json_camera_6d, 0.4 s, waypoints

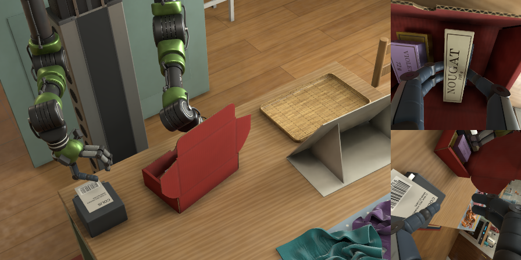R -260 122 1552, 78 54 32, 61 -55 -56, 54, tips 0 -36 134, 12 35 135, -12 35 135. L 17 93 1718, 8 76 65, 73 -49 48, 35, tips 0 25 145, 12 -27 146, -12 -27 146. Base. Camera 1293, -7 -73 -68
{"right": {"position": [-0.260, 0.122, 1.552], "rotation": [0.128, -0.634, 0.762, 0.612, -0.555, -0.564], "gripper": 0.054, "thumb": [0.000, -0.036, 0.134], "index": [0.012, 0.035, 0.135], "middle": [-0.012, 0.035, 0.135]}, "left": {"position": [0.017, 0.093, 1.718], "rotation": [-0.679, -0.437, 0.590, 0.730, -0.488, 0.478], "gripper": 0.035, "thumb": [0.000, 0.025, 0.145], "index": [0.012, -0.027, 0.146], "middle": [-0.012, -0.027, 0.146]}, "base": [0.000, 0.000, 0.000]}

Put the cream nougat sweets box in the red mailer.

{"right": {"position": [-0.260, 0.121, 1.552], "rotation": [0.128, -0.634, 0.763, 0.611, -0.555, -0.564], "gripper": 0.055, "thumb": [0.000, -0.037, 0.133], "index": [0.012, 0.035, 0.135], "middle": [-0.012, 0.035, 0.135]}, "left": {"position": [0.017, 0.096, 1.722], "rotation": [-0.681, -0.461, 0.569, 0.729, -0.502, 0.466], "gripper": 0.040, "thumb": [0.000, 0.028, 0.145], "index": [0.012, -0.030, 0.146], "middle": [-0.012, -0.030, 0.146]}, "base": [0.000, 0.000, 0.000]}
